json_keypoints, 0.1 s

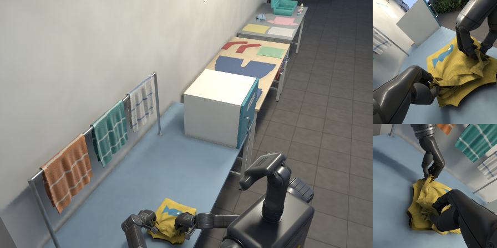R 436 15 72, 19 2 -98, 98 11 19, 1, tips 16 44 122, 23 60 126, 6 60 127, -13 50 122, -28 52 109. L 562 103 73, 8 -17 -98, -41 89 -19, 0, tips 22 -51 120, 21 -64 127, 5 -44 120, -13 -49 122, -27 -51 109. Base. Camera -323 672 1439, 60 -56 -58, -69 -72 -2
{"right": {"points": [413.3, 12.9, 190.2, 426.1, 13.9, 70.4, 446.4, 16.2, 74.4], "thumb": [16.4, 43.8, 121.7], "index": [22.8, 59.5, 126.3], "middle": [6.4, 59.6, 127.3], "ring": [-13.0, 49.7, 122.2], "little": [-27.9, 52.1, 109.3]}, "left": {"points": [552.4, 123.5, 190.8, 557.9, 111.8, 71.1, 566.1, 94.0, 74.9], "thumb": [22.1, -50.6, 120.3], "index": [21.3, -63.6, 127.4], "middle": [4.7, -44.0, 120.0], "ring": [-12.6, -49.3, 121.9], "little": [-27.5, -51.3, 109.3]}, "base": [0.0, 0.0, 0.000]}

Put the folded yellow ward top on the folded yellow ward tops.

{"right": {"points": [412.2, 15.7, 183.2, 425.3, 16.5, 63.5, 444.8, 19.0, 67.3], "thumb": [20.8, 79.2, 99.5], "index": [19.0, 32.1, 113.2], "middle": [4.7, 42.6, 118.4], "ring": [-12.9, 49.2, 122.0], "little": [-27.9, 52.6, 109.3]}, "left": {"points": [550.1, 126.3, 183.5, 555.7, 114.5, 63.8, 564.0, 96.7, 67.6], "thumb": [21.4, -79.3, 100.7], "index": [19.2, -30.8, 112.3], "middle": [4.8, -42.8, 119.2], "ring": [-12.6, -49.2, 121.9], "little": [-27.4, -51.7, 109.3]}, "base": [0.0, -0.2, 0.000]}
